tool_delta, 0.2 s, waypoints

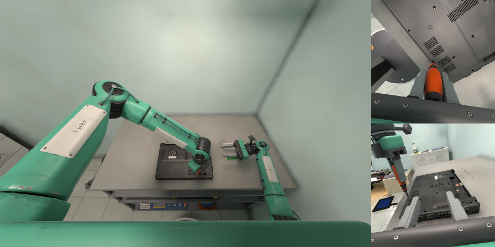R 226 641 391, -99 12 -1, -1 0 100, 50. L 64 640 277, 0 100 0, 72 0 69, 26. Base. Head 0 46. Camera 759, 0 72 69, 100 0 0

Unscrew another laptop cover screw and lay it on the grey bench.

R500500500 L499500505500500387474 B500500500 E503500
